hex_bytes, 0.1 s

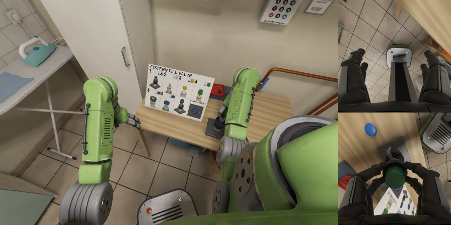R 311 652 442, 0 100 0, -67 0 -74, 37, tips 19 -25 146, 18 28 146, -18 27 146, -18 -26 146. L -208 574 302, 0 100 0, 96 0 29, 126, tips 18 74 147, 18 -74 147, -18 -74 147, -18 74 147. Base. Camera 840, 0 82 57, 100 0 0

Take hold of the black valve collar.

7FF8058037FF7FEADBD3C7FE7F180180080D80780080E807800800800800800800800800800000800800800800800800800800800800800800800800800
